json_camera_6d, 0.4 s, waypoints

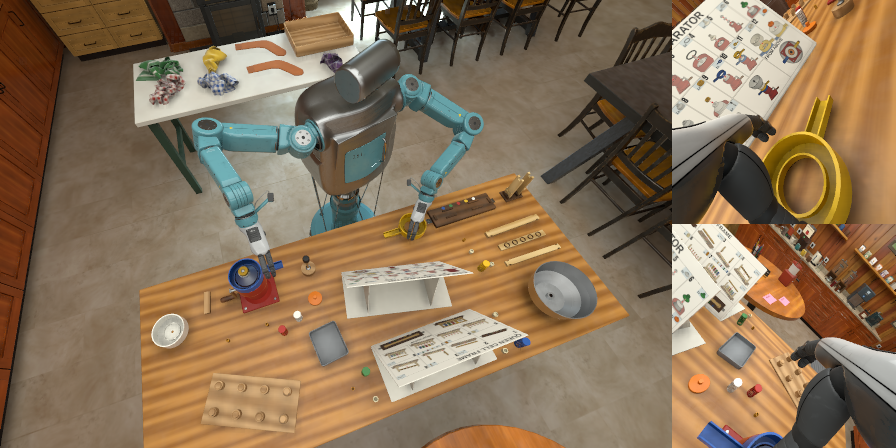R -220 97 979, 2 49 87, 33 82 -47, 96, tips 15 -27 114, 21 121 115, 4 122 116. L 341 1 1364, 1 49 87, 32 -83 46, 96, tips 15 31 111, 21 -123 112, 4 -124 113. Base. Camera 1233, -2 -49 -87
{"right": {"position": [-0.220, 0.097, 0.979], "rotation": [0.942, -0.300, 0.149, 0.334, 0.818, -0.468], "gripper": 0.096, "thumb": [0.015, -0.027, 0.114], "index": [0.021, 0.121, 0.115], "middle": [0.004, 0.122, 0.116]}, "left": {"position": [0.341, 0.001, 1.364], "rotation": [-0.947, -0.275, 0.168, 0.322, -0.827, 0.461], "gripper": 0.096, "thumb": [0.015, 0.031, 0.111], "index": [0.021, -0.123, 0.112], "middle": [0.004, -0.124, 0.113]}, "base": [0.000, 0.000, 0.000]}

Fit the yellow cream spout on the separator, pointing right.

{"right": {"position": [-0.220, 0.097, 0.979], "rotation": [0.942, -0.300, 0.148, 0.334, 0.818, -0.468], "gripper": 0.096, "thumb": [0.015, -0.027, 0.114], "index": [0.021, 0.121, 0.115], "middle": [0.004, 0.122, 0.115]}, "left": {"position": [0.342, 0.007, 1.376], "rotation": [-0.947, -0.274, 0.168, 0.321, -0.826, 0.463], "gripper": 0.096, "thumb": [0.015, 0.030, 0.112], "index": [0.021, -0.122, 0.114], "middle": [0.004, -0.123, 0.115]}, "base": [0.000, 0.000, 0.000]}
